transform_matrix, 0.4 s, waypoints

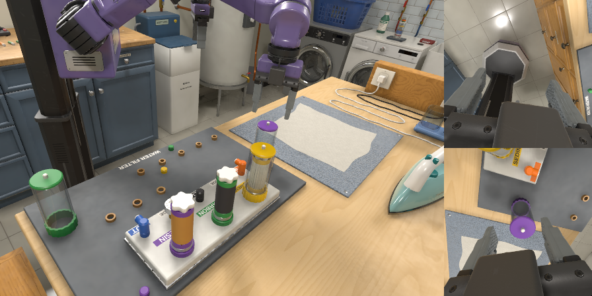R 526 -536 206, 0 0 -100, -86 52 0, 69. L 417 -75 247, 0 0 -100, 0 -100 0, 94. Base. Camera 244 -1114 509, 23 79 -56, 97 -22 8
right matrix: -0.516 -0.856 0.000 0.526 -0.856 0.516 -0.001 -0.536 0.000 0.000 -1.000 0.206; gripper: 0.069
left matrix: 1.000 0.001 -0.001 0.417 0.001 -1.000 0.000 -0.075 -0.001 0.000 -1.000 0.247; gripper: 0.094
base: 0.000 0.000 0.000

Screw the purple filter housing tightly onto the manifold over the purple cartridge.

right matrix: -0.311 -0.951 0.000 0.541 -0.951 0.311 0.000 -0.507 0.000 0.000 -1.000 0.183
left matrix: 1.000 0.001 -0.001 0.417 0.001 -1.000 -0.001 -0.075 -0.001 0.001 -1.000 0.247
